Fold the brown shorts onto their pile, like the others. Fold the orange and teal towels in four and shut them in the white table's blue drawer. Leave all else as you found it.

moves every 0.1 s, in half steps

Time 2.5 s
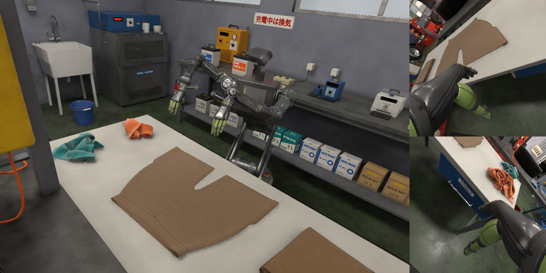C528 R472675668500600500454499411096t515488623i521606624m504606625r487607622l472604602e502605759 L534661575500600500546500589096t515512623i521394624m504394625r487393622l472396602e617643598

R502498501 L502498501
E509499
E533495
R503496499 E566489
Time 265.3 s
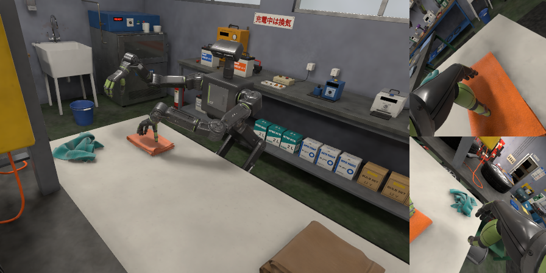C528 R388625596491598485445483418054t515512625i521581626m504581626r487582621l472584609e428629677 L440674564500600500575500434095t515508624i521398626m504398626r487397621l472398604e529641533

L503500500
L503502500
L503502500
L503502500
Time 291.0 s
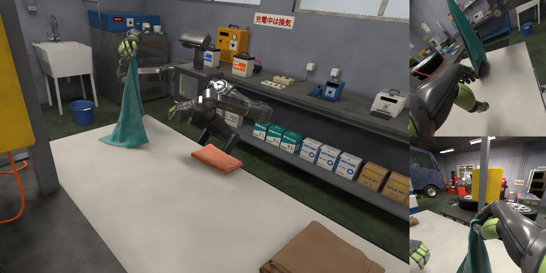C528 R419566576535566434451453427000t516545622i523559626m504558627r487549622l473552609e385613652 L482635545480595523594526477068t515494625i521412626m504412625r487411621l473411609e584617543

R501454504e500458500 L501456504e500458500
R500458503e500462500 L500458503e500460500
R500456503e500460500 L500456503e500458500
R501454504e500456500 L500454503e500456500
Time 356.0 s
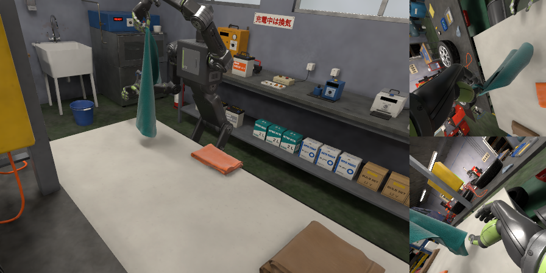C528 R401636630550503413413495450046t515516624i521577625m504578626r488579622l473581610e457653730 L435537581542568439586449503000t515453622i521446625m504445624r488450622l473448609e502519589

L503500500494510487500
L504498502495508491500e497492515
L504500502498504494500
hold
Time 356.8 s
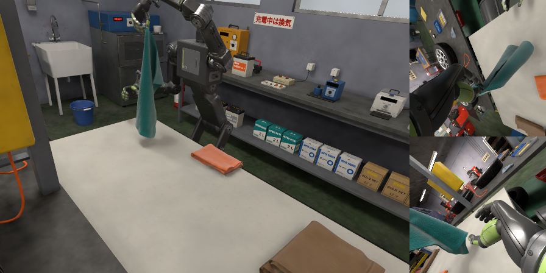C528 R401636630550503413413495450046t515516624i521577625m504578626r488579622l473581610e457654730 L435537581543563436583444500000t515453622i521446625m504445624r488450622l473448609e501517592

hold
hold
hold
hold
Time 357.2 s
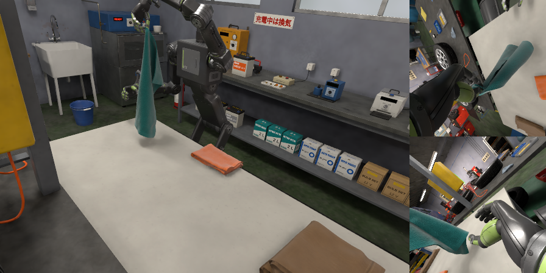C528 R401636630550503413413495450046t515516624i521577625m504578626r488579622l473581610e457654730 L435537581543563436583444500000t515453622i521446625m504445624r488450622l473448609e501517592

hold
hold
hold
hold
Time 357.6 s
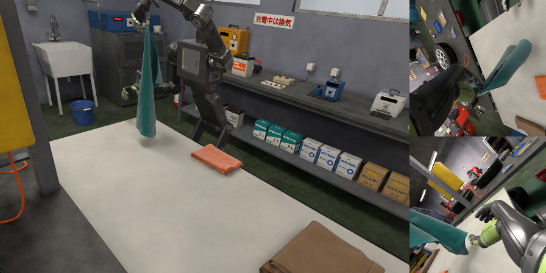C528 R401636630550503413413495450046t515516624i521577625m504578626r488579622l473581610e457654730 L435537581543563436583444500000t515453622i521446625m504445624r488450622l473448609e501517592

hold
hold
hold
hold
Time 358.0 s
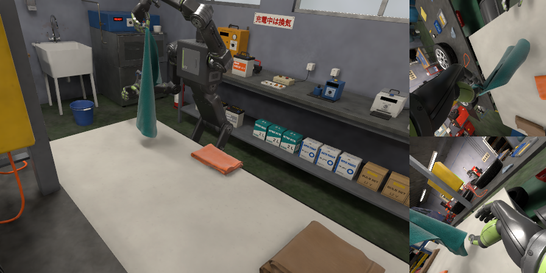C528 R401636630550503413413495450046t515516624i521577625m504578626r488579622l473581610e457654730 L435537581543563436583444500000t515453622i521446625m504445624r488450622l473448609e501517592

hold
hold
hold
hold
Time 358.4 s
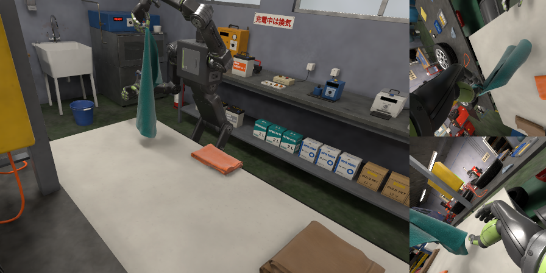C528 R401636630550503413413495450046t515516624i521577625m504578626r488579622l473581610e457654730 L435537581543563436583444500000t515453622i521446625m504445624r488450622l473448609e501517592

hold
hold
hold
hold
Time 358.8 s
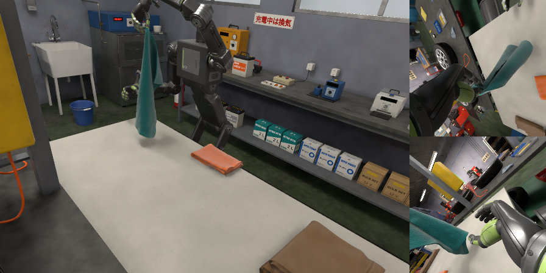C528 R401636630550503413413495450046t515516624i521577625m504578626r488579622l473581610e457654730 L435537581543563436583444500000t515453622i521446625m504445624r488450622l473448609e501517592

hold
hold
hold
hold
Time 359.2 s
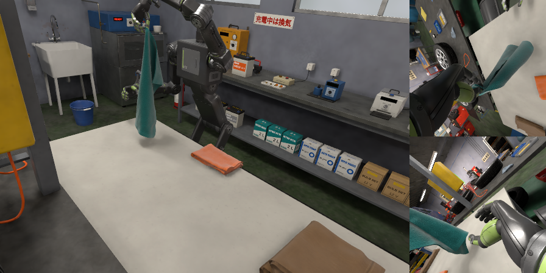C528 R401636630550503413413495450046t515516624i521577625m504578626r488579622l473581610e457654730 L435537581543563436583444500000t515453622i521446625m504445624r488450622l473448609e501517592

hold
hold
hold
hold
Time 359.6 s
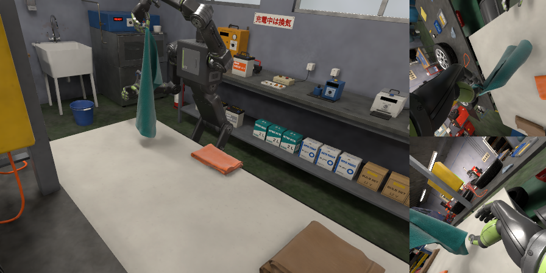C528 R401636630550503413413495450046t515516624i521577625m504578626r488579622l473581610e457654730 L435537581543563436583444500000t515453622i521446625m504445624r488450622l473448609e501517592

hold
hold
hold
hold
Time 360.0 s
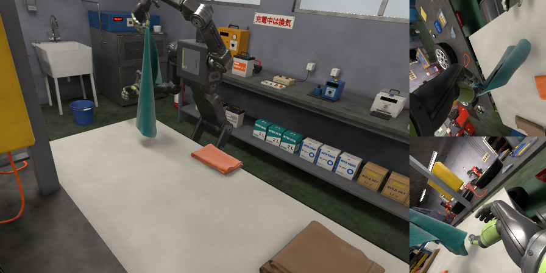C528 R401636630550503413413495450046t515516624i521577625m504578626r488579622l473581610e457654730 L435537581543563436583444500000t515453622i521446625m504445624r488450622l473448609e501517592

hold
hold
hold
hold
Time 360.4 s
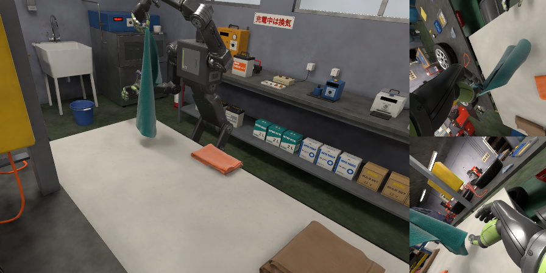C528 R401636630550503413413495450046t515516624i521577625m504578626r488579622l473581610e457654730 L435537581543563436583444500000t515453622i521446625m504445624r488450622l473448609e501517592

hold
hold
hold
hold
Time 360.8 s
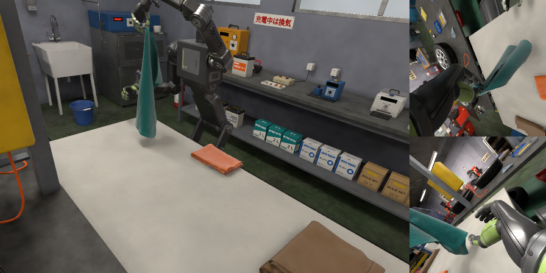C528 R401636630550503413413495450046t515516624i521577625m504578626r488579622l473581610e457654730 L435537581543563436583444500000t515453622i521446625m504445624r488450622l473448609e501517592

hold
hold
hold
hold
